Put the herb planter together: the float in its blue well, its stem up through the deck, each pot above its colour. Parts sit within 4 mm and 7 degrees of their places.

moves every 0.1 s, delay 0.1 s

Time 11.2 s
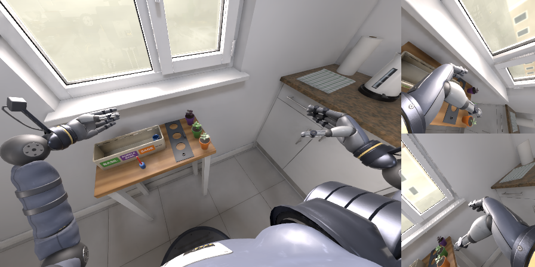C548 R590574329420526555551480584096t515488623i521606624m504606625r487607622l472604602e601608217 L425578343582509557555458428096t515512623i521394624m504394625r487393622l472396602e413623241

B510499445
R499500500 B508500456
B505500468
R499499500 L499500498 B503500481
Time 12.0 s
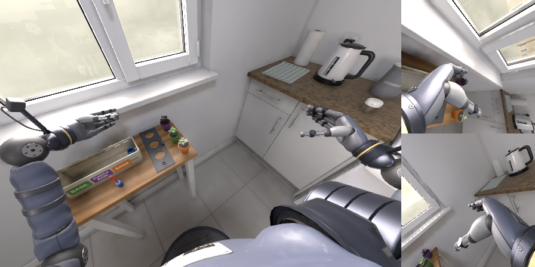C548 R589574330420526555551480584096t515488623i521606624m504606625r487607622l472604602e601608215 L425578343582509557555458428096t515512623i521394624m504394625r487393622l472396602e413623244

hold
hold
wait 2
Li499500500m500504500
Li498500500m500524497r500516501l500505502
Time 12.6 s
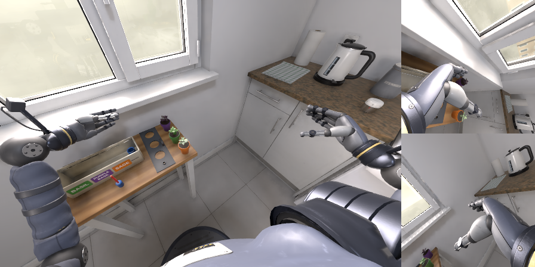C548 R589574330420526555551480584096t515488623i521606624m504606625r487607622l472604602e601608215 L425578343582509557555458428096t515512623i521394624m504394625r487393622l472396602e413623244

Li496500500m501550480r500543492l502529507
Li495500500m502554456r502562465l506558491
Lm502533457r503547448l507558463
Lm501512475l505531455
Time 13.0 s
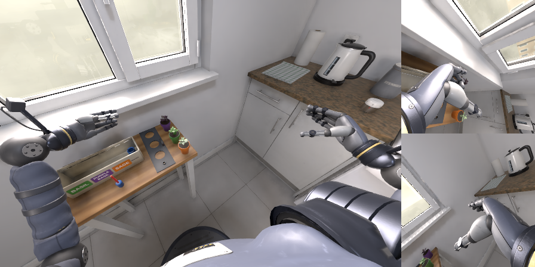C548 R589574330420526555551480584096t515488623i521606624m504606625r487607622l472604602e600608215 L425578343582509557555458428074t515512623i516395624m505452593r489451600l476444603e413623244

Lm500503493r501503481l501506468
Lm500501495
Lt500498501i500502501r500499496l500500495
L497502494500500501500t500490501i500511501
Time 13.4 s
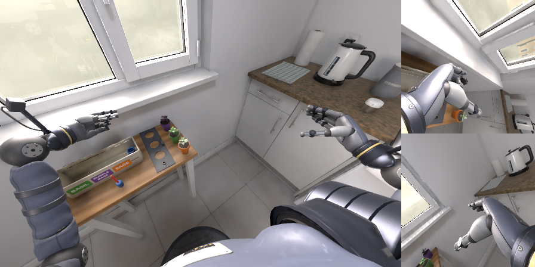C548 R589574330420526555551480584096t515488623i521606624m504606625r487607622l472604602e600608215 L425578343582509557555458428071t515512623i515396624m506457576r490460569l479461561e413623244

L494506486500500502500t500488501i500512501
L490512477499501507500t500487501i500512500r500500499
L488517471498503512500i500510500
L486521469498504516500i500511500
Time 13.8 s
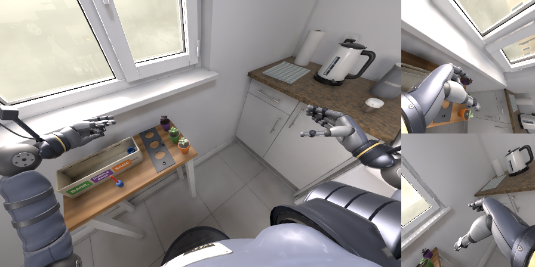C548 R589574330420526555551480584096t515488623i521606624m504606625r487607622l472604602e600608215 L421582336581516556557461428049t515498627i515411626m506456574r490460566l478461559e411624238

L485525469498503517500t500497498i500511500
L486526470498503518500t500492499i500510499
L486527470498504518500t500490500i500505500
L487528471498504518500t500489500i500503500
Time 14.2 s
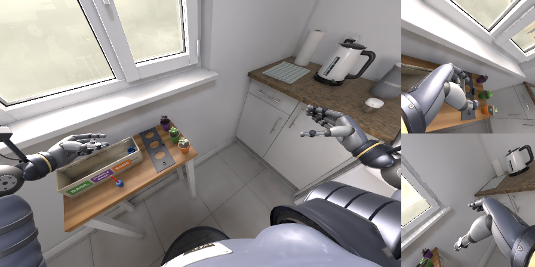C548 R589574330420526555551480584096t515488623i521606624m504606625r487607622l472604602e601608215 L415593322577538551562474426036t515491624i515425625m506456574r490460566l478461559e405624222

L487528471498503517500t500499500
L488528472499503517500t500488498i501515497m500500498r500500498l500499499
L489529472499504518500t500496500i500501500m501500500r500500499l501500500
L490530474499504517500t500496500m500500501r500500501
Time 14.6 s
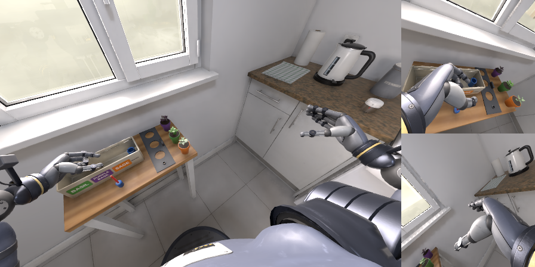C548 R589574330420526555551480584096t515488623i521606624m504606625r487607622l472604602e601608215 L409606310567558547563489423021t515481624i516433624m506457573r490460565l478461559e404623205

L491530476499503514500i499493501m500500501r500500501l500500501
L496527483500501509500
L501521490e516503485
L503514497500500501500e512504494
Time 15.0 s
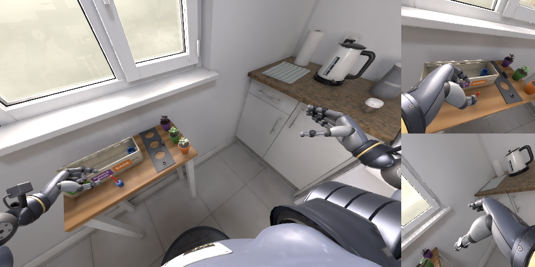C548 R589574330420526555551480584096t515488623i521606624m504606625r487607622l472604602e601608215 L406618301557569544561500421023t515480624i515427625m506457574r490460566l479461560e409622190

L504508501
L503504502
L503502502
hold
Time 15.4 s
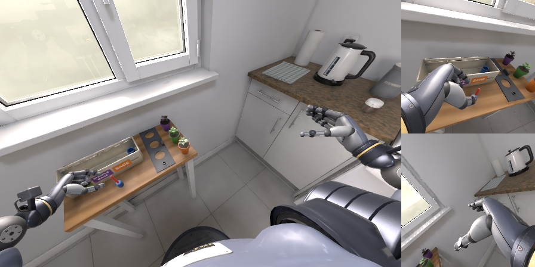C548 R589574330420526555551480584096t515488623i521606624m504606625r487607622l472604602e601608215 L408622301557569544561500421023t515480624i515427625m506457574r490460566l478461560e412623189

hold
hold
L505503504t500495500i500505500
L510507509
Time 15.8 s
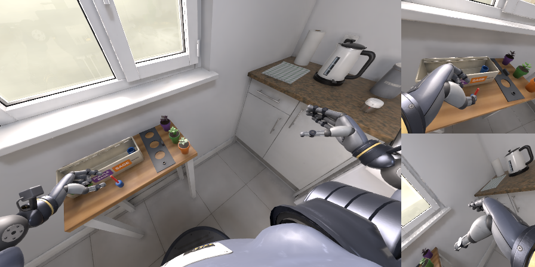C548 R589574330420526555551480584096t515488623i521606624m504606625r487607622l472604602e600608215 L408622301557569544561500421023t515480624i515427625m506457574r490460566l478461560e412623189

L511508510t500495500i500505500
L510506508t500496500i500505500
L507504505t500499500i500501500
L504503503t500495499i501506499m500500499r500500499l501500499
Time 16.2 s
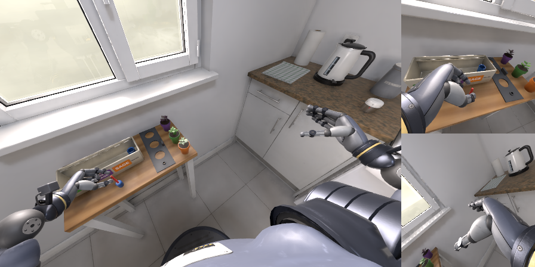C548 R589574330420526555551480584096t515488623i521606624m504606625r487607622l472604602e600608215 L413625305557569544561500421014t515474624i515433625m506457574r490460566l478461560e415625192

L502502502t500499500i500502500m499500500r499500500
Lt500496499i500505499m500500499r500500499
Lt499500500i499500500m500500501r500500501
Lt500495499i500505499m500500499r500500499
Lt500501500i499500500m500500501r500500501
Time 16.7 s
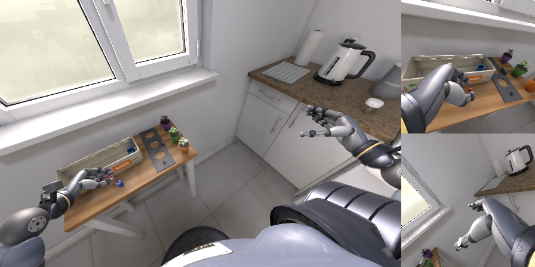C548 R589574330420526555551480584096t515488623i521606624m504606625r487607622l472604602e600608215 L413625306557569544561500421009t515470624i516437625m506457574r490460566l479461559e416626192

Lt500500501i500501501l500500501
Lt500499501i500502501
Lt500497501
Lt500495500i501506500
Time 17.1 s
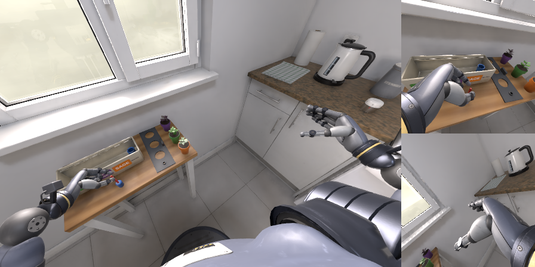C548 R589574330420526555551480584096t515488623i521606624m504606625r487607622l472604602e600608215 L413625306557569544561500421007t515470624i515438626m506457574r490460567l479461560e416626192

Lt500495500i501505500
Lt500495500i501506500
Lt500496500i501506500
Lt500499500
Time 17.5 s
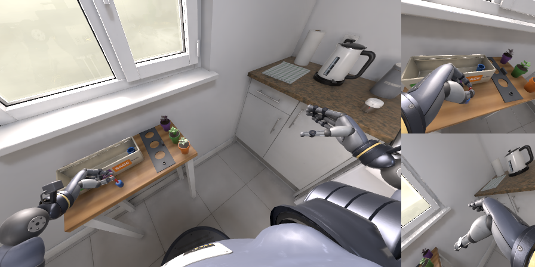C548 R589574330420526555551480584096t515488623i521606624m504606625r487607622l472604602e600608215 L413625306557569544561500421000t515464625i516444626m506457574r490460567l479461560e416626192

Lt500495498i500505498m500500499r500500499l500500499
Lt501490496i501509496m500500497r500500497l500500497
Lt501487495i501510495l501500497
L500499500t501488496i502510496m500500497r500500497
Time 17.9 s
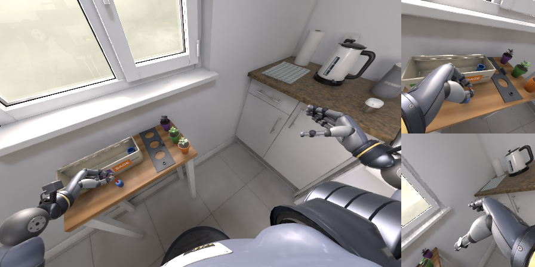C548 R589574330420526555551480584096t515488623i521606624m504606625r487607622l472604602e600608215 L413625306557569544561500421000t515464624i516446626m506457573r490460565l479461559e416626192

L500493500i502511496m500500497r500500497l501499497
L500485500m500500497r500500497
L500474502500501500500i502512496m500500497r500500497l500500498
L500464505500502500500m500500497r500500497l500500498
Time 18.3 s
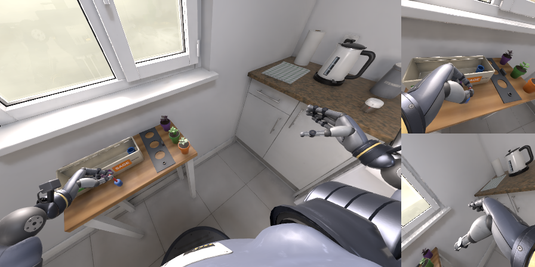C548 R589574330420526555551480584096t515488623i521606624m504606625r487607622l472604602e600608215 L413622306557569544561500421000t515463624i517446625m506457569r490460561l479460555e414626193

L501458512500503500500
L502458520500503500500m500500497r500499497l500499498
L502467532499504500500
L503478542500504500500
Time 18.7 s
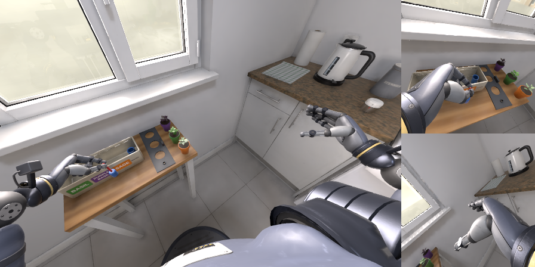C548 R589574330420526555551480584096t515488623i521606624m504606625r487607622l472604602e601608215 L414606310558569542559500419000t515463624i517446626m506457566r490460558l479460553e404623206

L503490549500504500500t502489497m500499498r499499499l500499499
L504500550500504500500
L503508546501503500500
L503512539501502500500m500499499r500498499
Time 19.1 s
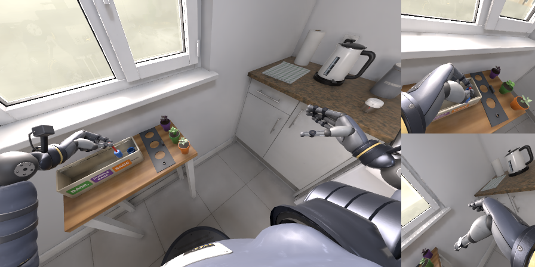C548 R589574330420526555551480584096t515488623i521606624m504606625r487607622l472604602e600608215 L415600330561570538553499415000t515463624i517447626m506456563r490459557l478458551e398618228

L502514527
L501514515
L501512506
L501509502
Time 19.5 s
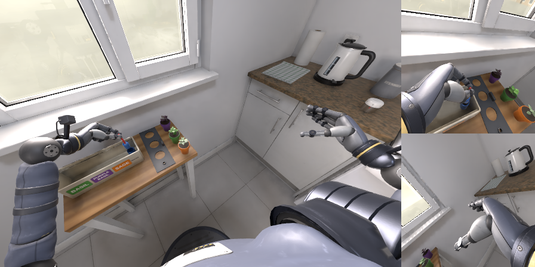C548 R589574330420526555551480584096t515488623i521606624m504606625r487607622l472604602e600608215 L416606342562570537551500414000t515463624i517447626m506455563r490457556l478458551e401618236

L500506501
hold
L500501500
hold
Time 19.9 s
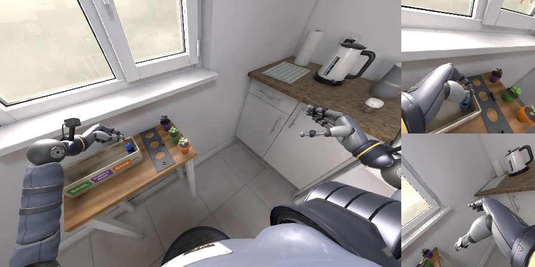C548 R589574330420526555551480584096t515488623i521606624m504606625r487607622l472604602e600608215 L416608343562570537552500414000t515463624i517447626m506455563r490457556l478458551e402619236

hold
hold
L499504500
L499507500499500500500
L500510500
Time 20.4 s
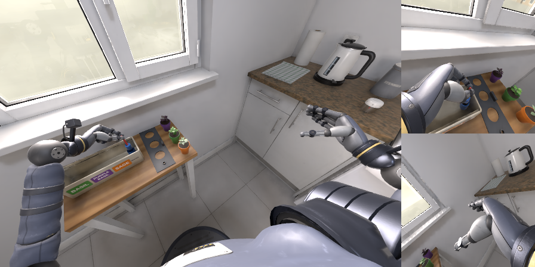C548 R589574330420526555551480584096t515488623i521606624m504606625r487607622l472604602e600608215 L416610343562570537552500414000t515463624i517447626m506455563r490457556l478458551e402619235

L500513500
L500520500
L500525500
L500522500
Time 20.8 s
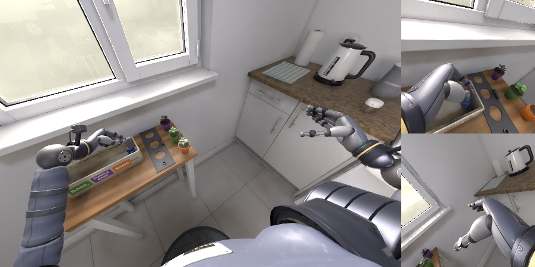C548 R589574330420526555551480584096t515488623i521606624m504606625r487607622l472604602e600608215 L416617343562570536552499414000t515463624i517447626m506455563r490457556l478458551e403621233

L500517500
L500511500
L501508500e505503500
hold
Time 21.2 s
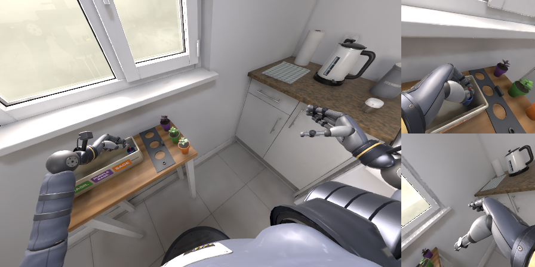C548 R589574330420526555551480584096t515488623i521606624m504606625r487607622l472604602e600608215 L416623343562570537552499414000t515463624i517447626m506455563r490457556l478458551e405623231

L500501500
hold
hold
L499499500t501494498i500506498
L499498500t501500500i500501500
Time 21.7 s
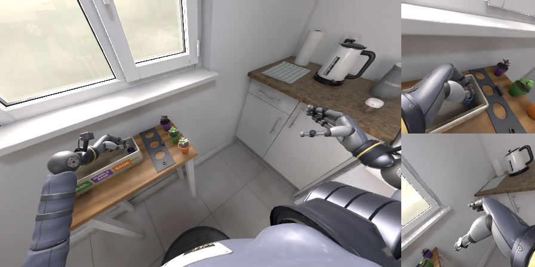C548 R589574330420526555551480584096t515488623i521606624m504606625r487607622l472604602e601608215 L416624343562570537552499414000t515463624i517447626m506455563r490457556l478458551e406623231

L499498499t500502500i500499500
L499496499t500503500i500498500
L497491498t500503500i500496500
L496483498499501500500t500507500i499490500m500500502r500501502l500501501
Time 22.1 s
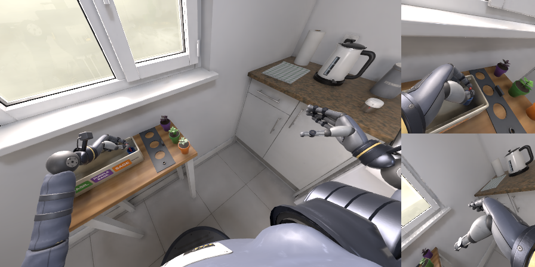C548 R589574330420526555551480584096t515488623i521606624m504606625r487607622l472604602e601608215 L416623343562570537552499414001t515466625i516445626m506455562r490457556l478458551e406623231

L500476500499503502500t500514500i499483500m500503504r500503503l500500503
L506472504499506503500t500521500i499478500m500501505r500502506l500501503
L509476506499510505500t500518500i500480500m500501507r500501504l501503504
L509483508498514507500i500488499m500500506l501502505
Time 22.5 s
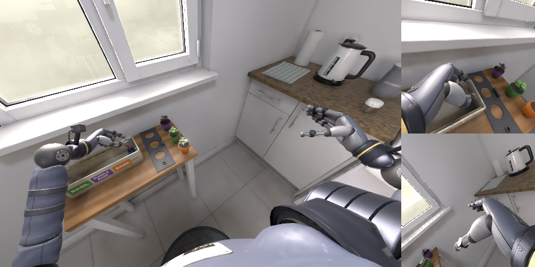C548 R589574330420526555551480584096t515488623i521606624m504606625r487607622l472604602e601608215 L416614343561572533548500412022t515479625i515428626m506457566r490460559l478459554e402619235

L510487508498516507500m500500506r500500502
L510488508499516507500r500500502
L511490508500516508500r500500502l500500502
L512491508500516508500r500500502
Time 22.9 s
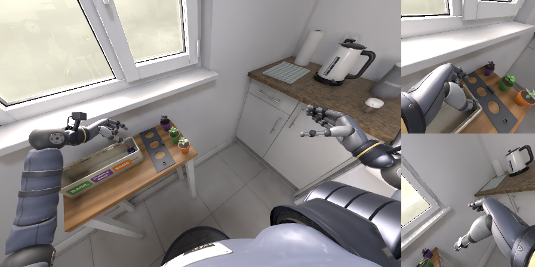C548 R589574330420526555551480584096t515488623i521606624m504606625r487607622l472604602e601608215 L420607346559579518527501404039t515490625i515416625m506457574r490460563l479461558e398612244

L513491508500516508500r500500502
L513492509501516508500r500500502
L513493509501516507500
L514494509501516507500
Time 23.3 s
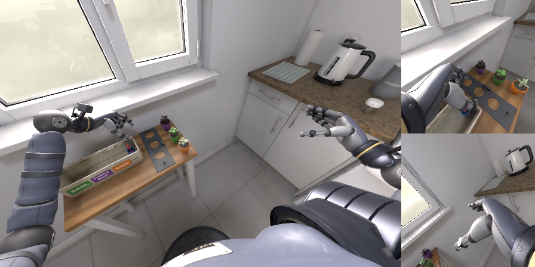C548 R589574330420526555551480584096t515488623i521606624m504606625r487607622l472604602e601608215 L425604349552585505503504400039t515491625i515416625m506456574r490460566l478461560e396606254

L514495508502516508500
L514497508503516508500
L514498509503516507500
L515499509504516506500
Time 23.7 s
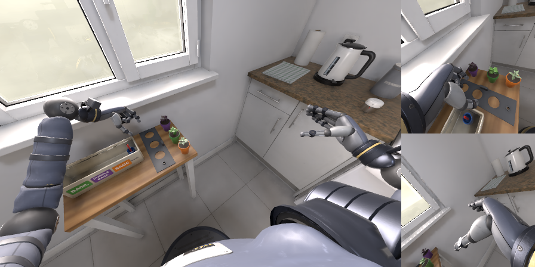C548 R589574330420526555551480584096t515488623i521606624m504606625r487607622l472604602e600608215 L431602352542591496479505402039t515491625i515416625m506456574r490460566l478461560e398600262

L515500508504516506500
L515502508504516507500
L514503508505515507500
L513505507506515506500
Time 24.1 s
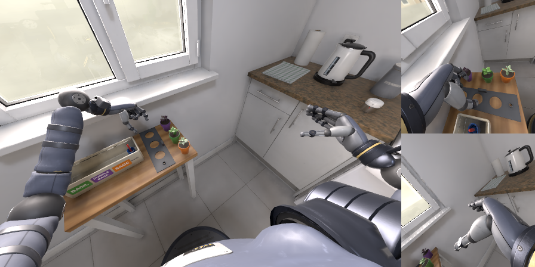C548 R589574330420526555551480584096t515488623i521606624m504606625r487607622l472604602e601608215 L437603355531595492455507411039t515491625i515416625m506456574r490460566l478461560e401596269

L513506507506516505500
L513508507506516505500
L511509506506516505500
L510511505506516504500
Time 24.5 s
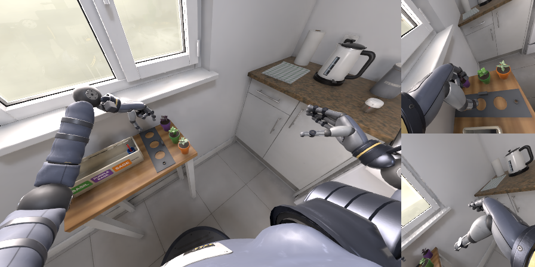C548 R589574330420526555551480584096t515488623i521606624m504606625r487607622l472604602e601608215 L442605359521597494435510425039t515491625i515416625m506456574r490460566l478461560e405593274

L510513504506515504500
L510515504506514504500
L508517504505510502500
L506517503502505501500
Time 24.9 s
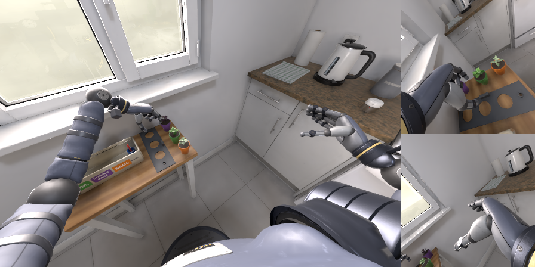C548 R589574330420526555551480584096t515488623i521606624m504606625r487607622l472604602e601608215 L446611361514599499419511442039t515491625i515416625m506456574r490460566l478461560e408593277

L503513501
L501508501
L500505500
L500503500
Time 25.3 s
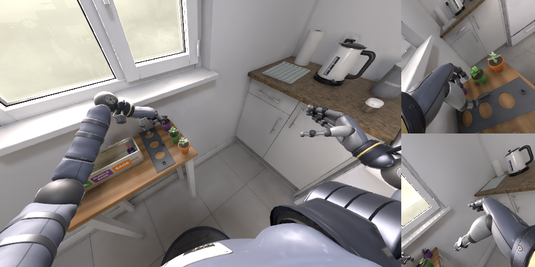C548 R589574330420526555551480584096t515488623i521606624m504606625r487607622l472604602e600608215 L448617362513599500416511446039t515491625i515416625m506456574r490460566l478461560e410594277

hold
L500501500
hold
hold
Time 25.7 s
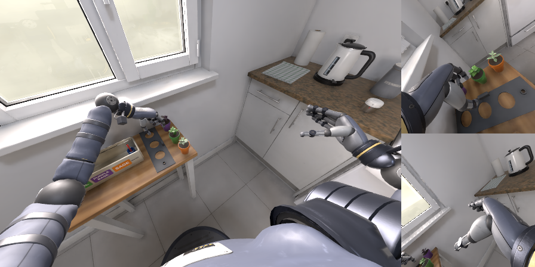C548 R589574330420526555551480584096t515488623i521606624m504606625r487607622l472604602e601608215 L448618362513599500417511446039t515491625i515416625m506456574r490460566l478461560e410595277

hold
Lt500502500i500496501m500500504
Lt500509500i503489501m499495522
Lt500516500i506485500m498472544
Lt500518498i506486499m498449543
Lt500513498i505490498m498449525
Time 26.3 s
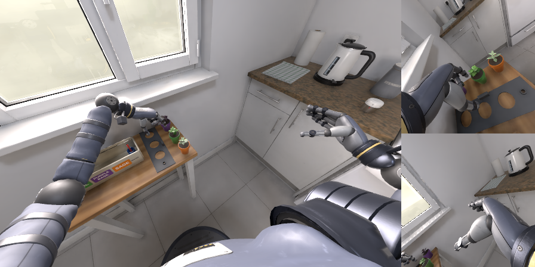C548 R589574330420526555551480584096t515488623i521606624m504606625r487607622l472604602e600608215 L448618362513599500417511446057t515500625i518405626m505451600r490460566l478461560e411595277

Li503494499m503464507
Lm503483500
hold
L500501499t500496501i500506501m500505500
